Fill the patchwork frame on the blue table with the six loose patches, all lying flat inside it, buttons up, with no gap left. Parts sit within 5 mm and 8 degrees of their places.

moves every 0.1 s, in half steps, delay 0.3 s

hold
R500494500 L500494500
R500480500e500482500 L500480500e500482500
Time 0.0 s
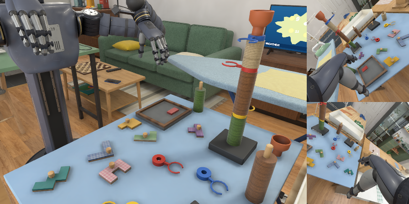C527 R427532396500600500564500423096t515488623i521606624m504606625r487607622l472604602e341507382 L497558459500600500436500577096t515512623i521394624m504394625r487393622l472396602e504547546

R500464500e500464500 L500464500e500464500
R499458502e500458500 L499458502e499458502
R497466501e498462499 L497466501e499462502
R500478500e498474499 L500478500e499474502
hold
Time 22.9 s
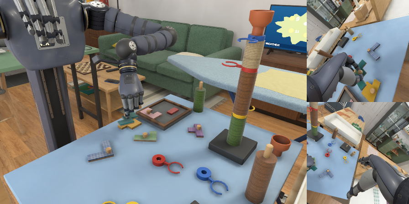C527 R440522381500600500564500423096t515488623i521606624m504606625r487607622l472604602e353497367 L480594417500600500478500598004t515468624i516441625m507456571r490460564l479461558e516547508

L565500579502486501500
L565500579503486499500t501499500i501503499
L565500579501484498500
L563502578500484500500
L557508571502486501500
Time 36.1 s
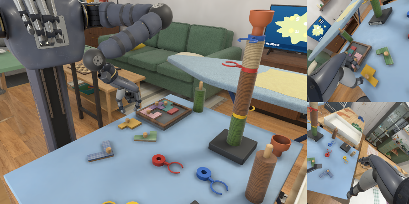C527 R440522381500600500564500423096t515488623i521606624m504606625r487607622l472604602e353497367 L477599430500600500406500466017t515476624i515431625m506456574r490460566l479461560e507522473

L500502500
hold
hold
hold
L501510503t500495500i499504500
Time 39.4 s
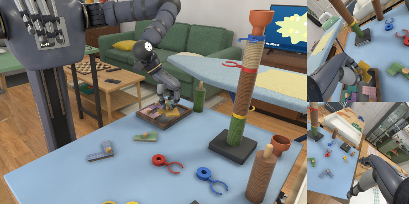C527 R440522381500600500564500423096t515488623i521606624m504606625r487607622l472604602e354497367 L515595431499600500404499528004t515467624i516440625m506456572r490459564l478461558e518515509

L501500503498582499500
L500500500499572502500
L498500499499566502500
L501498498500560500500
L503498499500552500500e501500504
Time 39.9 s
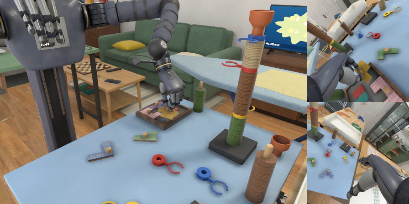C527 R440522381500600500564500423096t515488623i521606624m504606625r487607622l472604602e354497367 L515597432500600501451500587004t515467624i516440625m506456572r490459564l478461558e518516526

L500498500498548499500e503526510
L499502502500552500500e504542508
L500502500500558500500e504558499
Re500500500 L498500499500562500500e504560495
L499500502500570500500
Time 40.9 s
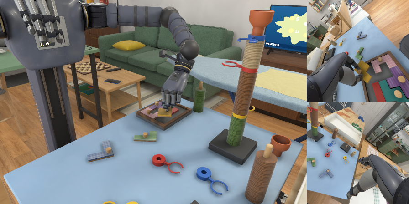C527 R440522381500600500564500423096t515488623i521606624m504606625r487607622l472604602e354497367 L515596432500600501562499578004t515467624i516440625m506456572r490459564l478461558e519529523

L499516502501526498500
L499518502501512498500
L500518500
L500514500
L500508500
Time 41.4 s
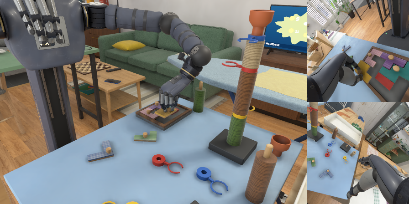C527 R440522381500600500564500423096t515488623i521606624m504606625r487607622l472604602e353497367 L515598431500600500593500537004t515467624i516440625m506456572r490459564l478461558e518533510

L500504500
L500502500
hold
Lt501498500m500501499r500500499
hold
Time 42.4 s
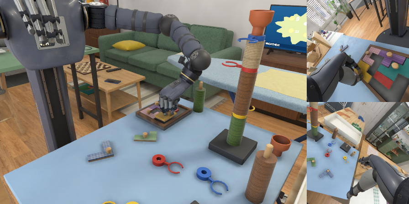C527 R440522381500600500564500423096t515488623i521606624m504606625r487607622l472604602e354497367 L515602431500600500594500535004t515467625i516440625m506457572r490459563l478461558e518535509

L499510502
L499514502
L500512500
L501508498
hold
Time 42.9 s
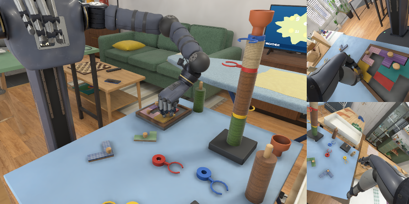C527 R440522381500600500564500423096t515488623i521606624m504606625r487607622l472604602e354497367 L515604431500600500593500536004t516467625i516440625m506457572r490459563l478461558e518536509

hold
L500504500i500501500
Lt500499500i500501500
Lt500501500i500499500
L499500502t500502500i500497500
L499498502t500504500i499496500
L500496500t500505500i499495500
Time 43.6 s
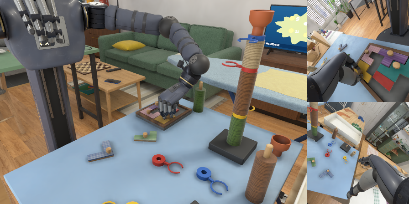C527 R440522381500600500564500423096t515488623i521606624m504606625r487607622l472604602e354497367 L515606431500600500593500536004t516467625i516440626m506457572r490459563l478461558e518537508

L499488497t500507500i500493500m500500501r500500501l500500501
L497480497i500494500m500500502r500500502
L488468485l501500502e501484490
L475462470500502500500t500501500e500480477
L460470452m500500501r500500501e496486463
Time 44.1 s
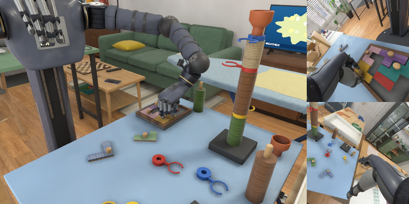C527 R440522381500600500564500423096t515488623i521606624m504606625r487607622l472604602e353497367 L514604431500600500593500536012t515473625i515435625m506457572r490459563l478461558e518536508

L448482437e492496446
L443492429500502500500e487502436
L443502429e483504434
L452512438e482510445
L462518452e483512452
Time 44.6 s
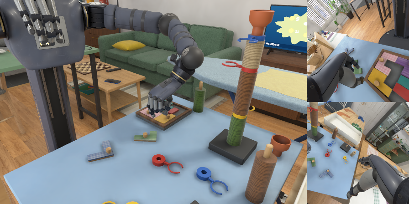C527 R440522381500600500564500423096t515488623i521606624m504606625r487607622l472604602e353497367 L505596418500600500594500535017t515476625i515431625m506457574r490459566l479461560e517533501

L478524473e488514468
L491524490e494514487
L498516499e499506497
L500508500
hold
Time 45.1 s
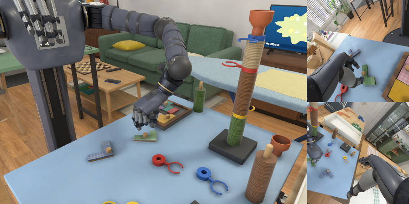C527 R440522381500600500564500423096t515488623i521606624m504606625r487607622l472604602e353497367 L494601405500600501594500534017t515476625i515431625m506457574r490459566l479461560e513535486

hold
hold
hold
L500508500t500493500i500505500
L498518499
L498522499i500505500
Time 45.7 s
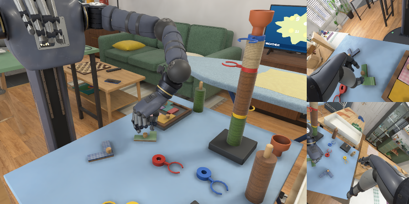C527 R440522381500600500564500423096t515488623i521606624m504606625r487607622l472604602e354497367 L494603405500600500594500534017t515476625i515431625m506457574r490459566l479461560e512536486

L498520499500502500500t500495500i500505500
L498514499t499495500i500505500
L500508500t499495500i500506500
L500504500i501506500
Lt500497499i500503499m500500499l500500499
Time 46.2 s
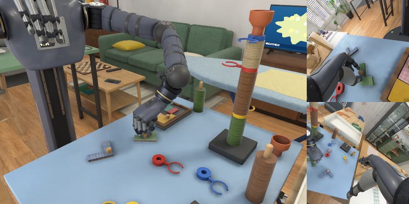C527 R440522381500600500564500423096t515488623i521606624m504606625r487607622l472604602e354497367 L494607405500600500594500534006t515468625i516437626m506457574r490459566l479461560e512539485

Lm500500498r500500499
Lr500500498l500500498
Lm500500498
hold
L500500500
L500490500
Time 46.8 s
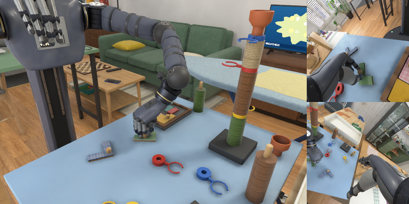C527 R440522381500600500564500423096t515488623i521606624m504606625r487607622l472604602e354497367 L494608405500600500594500534003t515466625i515439626m506456573r490459564l479461558e511539485

L501476503500498500500
L506456513500488500500
L511442527500478500500e523462553
L519446549500470500500e528460576
L526460569500464500500e527470603
L532476582499462502500e521476614
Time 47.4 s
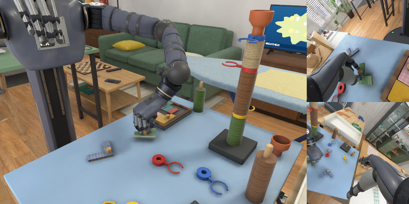C527 R440522381500600500564500423096t515488623i521606624m504606625r487607622l472604602e354497367 L494604405500600500594500535003t515466625i515439626m506456572r490459564l479461558e513537488

L535488587499462502500
L534496589500462500500
L535498587502462501500
L532502577502464501500
L526506564500464500500
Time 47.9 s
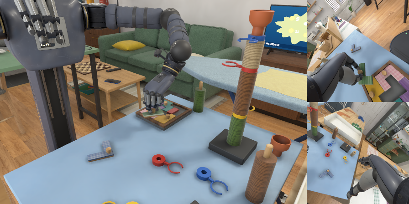C527 R440522381500600500564500423096t515488623i521606624m504606625r487607622l472604602e354498367 L502593425500600500575500566003t515466625i515439626m506456572r490459564l479461558e519529515

L517510542500462500500
L508514520502460501500e491490537
L502510505503452499500
L502504501501442498500
L500500500500438500500
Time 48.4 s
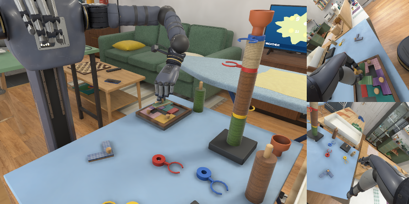C527 R440522381500600500564500423096t515488623i521606624m504606625r487607622l472604602e354497367 L509594444500600500547500589003t515466625i515439626m506456572r490459564l479461558e515528541

L499500502500436500500
Re498500499 L498500499500434500500e498514506
L498500499500430500500e498528499
L503500499500424500500
L503498499501418498500
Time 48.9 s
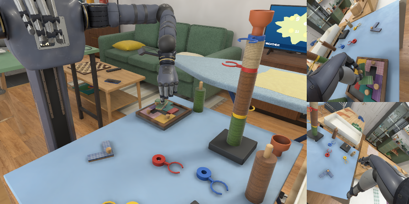C527 R440522381500600500564500423096t515488623i521606624m504606625r487607622l472604602e353497367 L510596445500600501495499600003t515466625i515439626m506456572r490459564l479461558e513526546

L501498498501414498500
L501500498500422500500
L501500498500436500500
L500508500501452498500
L500514500501468498500
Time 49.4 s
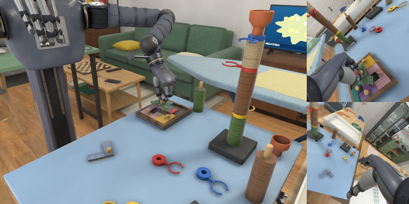C527 R440522381500600500564500423096t515488623i521606624m504606625r487607622l472604602e353497367 L510596445500600501429499570003t515466625i515439626m506456572r490459564l479461558e515532539

L500518500502482501500
L500518500
L500516500
L500512500
L500508500
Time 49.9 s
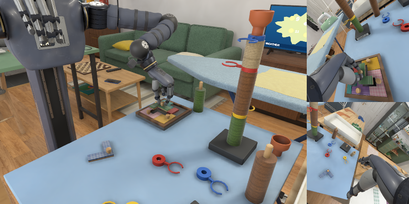C527 R440522381500600500564500423096t515488623i521606624m504606625r487607622l472604602e353497367 L510598445500600500407500537003t515466625i515439626m506456572r490459564l479461558e517536528

hold
hold
hold
L497500503498496499500
L494502506498492499500
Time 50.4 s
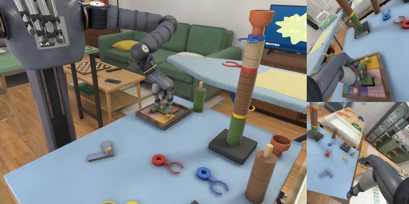C527 R440522381500600500564500423096t515488623i521606624m504606625r487607622l472604602e353497367 L510601445499600501407499536003t515466625i515439626m506456572r490459564l479461558e517538528

L494504504500494500500
L497506501
L500512500
L500516500
L500514500
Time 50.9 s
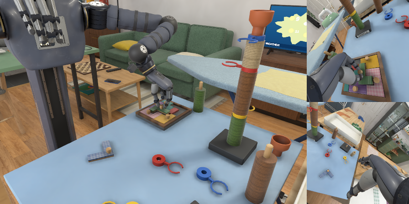C527 R440522381500600500564500423096t515488623i521606624m504606625r487607622l472604602e353497367 L509602446500600500405500532003t515466625i515439626m506456572r490459564l479461558e517538527

L500508500
hold
hold
L500502500t501498499i500502499
L500504500t500499500i500501500
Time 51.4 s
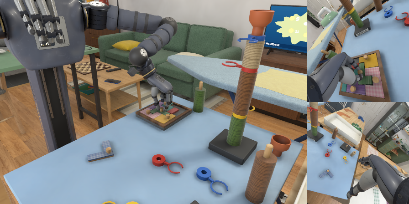C527 R440522381500600500564500423096t515488623i521606624m504606625r487607622l472604602e353497367 L509605446500600500405500532003t515466625i515439626m506456572r490459564l479461558e517540527

L500502500t500501500i500499500
L500498500t500502500i500497500
L500496500t500504500i500496500
L498494499t500505500i499495500
L499486497500498500500t500508500i499493500m500500501r500500501l500500501
L497476490500494500500t500506500m500500502
L490468469501484498500r500500502l500500502
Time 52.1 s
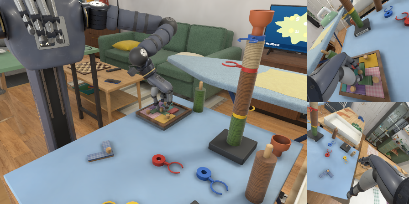C527 R440522381500600500564500423096t515488623i521606624m504606625r487607622l472604602e353497367 L509605446500600500405500532005t515468625i516438625m506456572r490459564l479461558e517540527

L480466442501474498500i500499500
L473474420500468500500m500500501
L470486406500464500500e482512366
L462496404502462501500e469512361
L457500406502464501500e461492367
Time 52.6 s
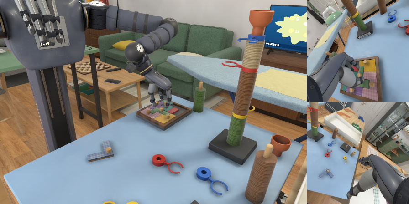C527 R440522381500600500564500423096t515488623i521606624m504606625r487607622l472604602e353497367 L507599441500600500403500524017t515476625i515431625m506456573r490459565l478461559e518540516

L450500410500464500500e452472372
L444498414498462499500e442460377
L435500421500462500500e429462383
L429498426500464500500e421472395
L425500431498464499500e415496410
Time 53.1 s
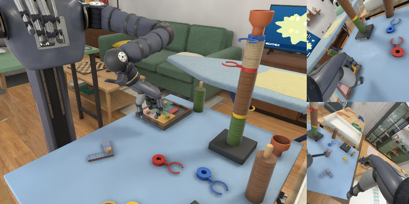C527 R440522381500600500564500423096t515488623i521606624m504606625r487607622l472604602e354497367 L498596415499600501401499489017t515476625i515431625m506456574r490459566l478461560e509539479

L423504436498464499500
L427512442500466500500
L439518451500470500500
L461524471500478500500
L485524488498488499500
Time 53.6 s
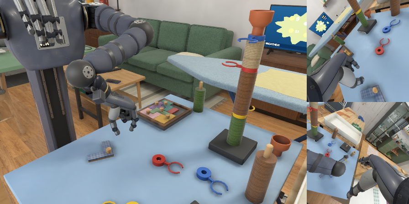C527 R440522381500600500564500423096t515488623i521606624m504606625r487607622l472604602e354497367 L476597392500600500413500451017t515476625i515431625m506456574r490459566l478461560e486535451

L497516497498494499500
L502508501
hold
hold
hold
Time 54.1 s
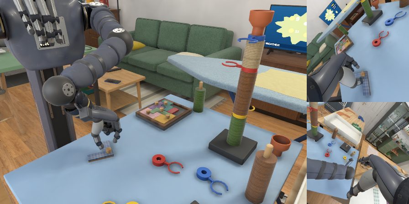C527 R440522381500600500564500423096t515488623i521606624m504606625r487607622l472604602e354497367 L467602385500600500423500436017t515476625i515431625m506456574r490459566l478461560e471540443

L500500500
L500502500t500495500i500505500
L497508501t500494500
L496516501t500494500i500506500
L497522501t500495500i500506500
L499522502t500495500i500506500
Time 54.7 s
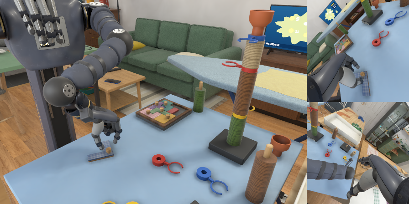C527 R440522381500600500564500423096t515488623i521606624m504606625r487607622l472604602e353497367 L467603385500600500423500436016t515475625i515432626m506456574r490459566l478461560e471541443

L499514502t500495500i501506500
L500508500t500497500
L500506500t500498499i500503499m500500499r500500499l501500499
Lm500500498
Lt501498499r500500498l501500498
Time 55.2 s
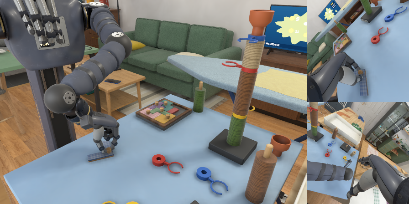C527 R440522381500600500564500423096t515488623i521606624m504606625r487607622l472604602e353497367 L467607385500600500423500436004t515467625i515440626m506456574r490459566l478461560e470543443

Lm500500498
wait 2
L500492500
L503474503
L514452514e533468510
L527438527e551456518
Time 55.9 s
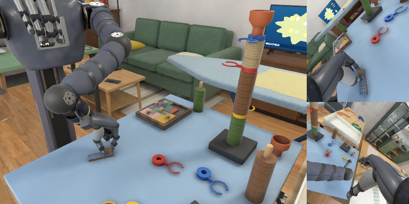C527 R440522381500600500564500423096t515488623i521606624m504606625r487607622l472604602e353497367 L467608385500600500423500436004t515467624i516440626m506456572r490459564l479461558e470544443

L545446546e571456534
L561464562500498500500e582454549
L571482568502496501500e577442553
Re500498500 L574492571502494501500e567438556
L572496572502492501500e561448560
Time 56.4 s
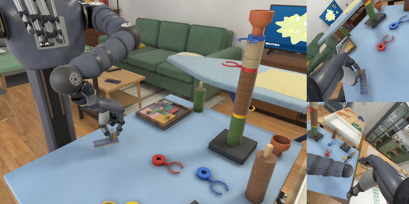C527 R440522381500600500564500423096t515488623i521606624m504606625r487607622l472604602e353497367 L471597389500600500423500436004t515467624i516440626m506456572r490459564l479461558e481535448

L572496572502490501500e551446559
L572496571500490500500e543444558
L572498571500488500500e540456561
L572498572502486501500
L572496572502484501500
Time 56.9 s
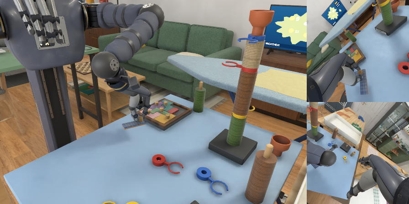C527 R440522381500600500564500423096t515488623i521606624m504606625r487607622l472604602e353497367 L490593409500600500426500432004t515467624i516440626m506456572r490459564l479461558e499520464

L572498571500482500500
L572498571500482500500
L570498572502480501500e526496569
L569500569503478499500e520496562
L562508563501478498500e515500552
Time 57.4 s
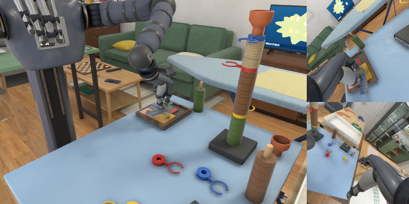C527 R440522381500600500564500423096t515488623i521606624m504606625r487607622l472604602e353497367 L510593429500600500436500423004t515467624i516441626m506456572r490459564l479461558e511514483

L553514553500480500500e512508543
L533518533500484500500e508518524
L514522514501490498500e504524506
L505522504
L500520500
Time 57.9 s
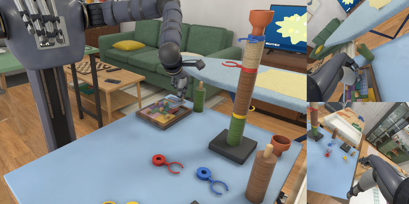C527 R440522381500600500564500423096t515488623i521606624m504606625r487607622l472604602e353497367 L530594449500600500454500411004t515467624i516441626m506456572r490459564l479461558e516514499

L498514499500500500500
L500510500
L500506500
hold
hold
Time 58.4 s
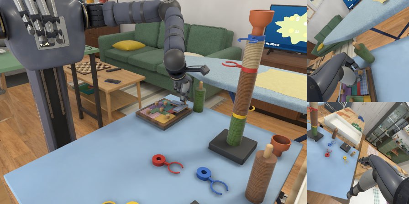C527 R440522381500600500564500423096t515488623i521606624m504606625r487607622l472604602e353497367 L532599451500600500458500409004t515467624i516441626m506456572r490459564l479461558e517519500

hold
L500502500t499498499r500500499
L500506500500502500500
L500514500
L500520500
L500516500
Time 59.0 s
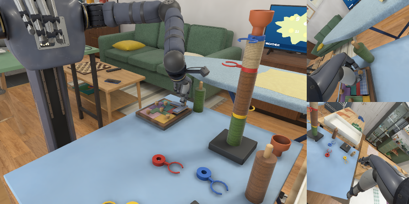C527 R440522381500600500564500423096t515488623i521606624m504606625r487607622l472604602e353497367 L532601451500600500458500409004t515467624i516441626m506456572r490459564l479461558e517519499

L500510500
hold
hold
hold
L500502500t500499500i500501500
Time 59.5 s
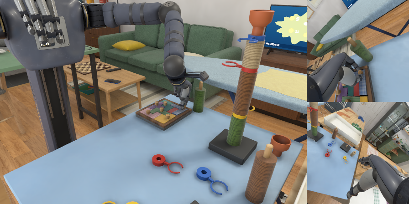C527 R440522381500600500564500423096t515488623i521606624m504606625r487607622l472604602e353497367 L532604451500600500457500409004t514467624i516441626m506456572r490460563l479461557e517521498

L500504500t501500500i500501500
L500502500t500502500i500498500
L500498500t500503500i500497500
L500496500t500504500i500495500
L500494500t500508500i499490500m500500501r500500501
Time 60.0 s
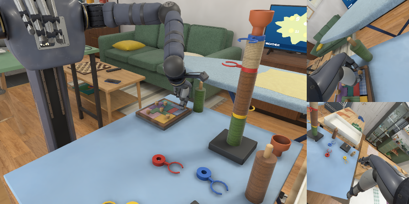C527 R440522381500600500564500423096t515488623i521606624m504606625r487607622l472604602e353497367 L532605451500600500457500409005t515468624i516441626m506456572r490460563l479461557e517522498

L498484499t500515500i499484500m500500502r500500502l500500501
L496468499i499485500
L490442492l500500502
L480420484m500500501r500500501e496458501
L472410477t501501500e492452493
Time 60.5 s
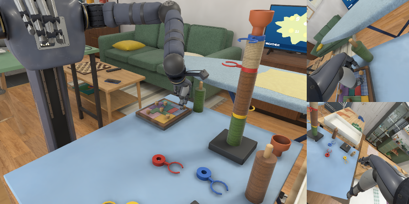C527 R440522381500600500564500423096t515488623i521606624m504606625r487607622l472604602e353497367 L532602451500600500457500410024t514480624i515427626m506456573r490460565l479461558e517521499

L469414474e490456488
L475436480e490462488
L485462488e490466488
L493484495e493478491
L499494497
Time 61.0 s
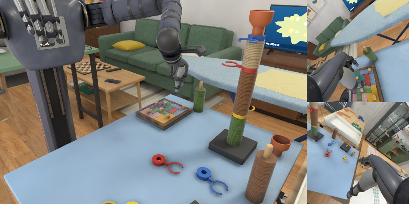C527 R440522381500600500564500423096t515488623i521606624m504606625r487607622l472604602e353497367 L526580446500600500457500410032t515486624i515421626m506456574r490460566l479461560e515510498

hold
hold
hold
hold
hold
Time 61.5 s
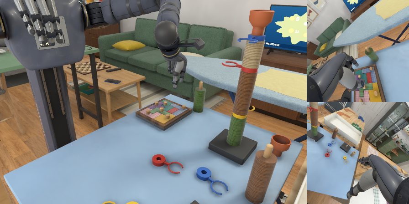C527 R440522381500600500564500423096t515488623i521606624m504606625r487607622l472604602e353497367 L524577445500600500457500409032t515486624i515421626m506456574r490460566l479461560e514505497

hold
hold
hold
hold
hold
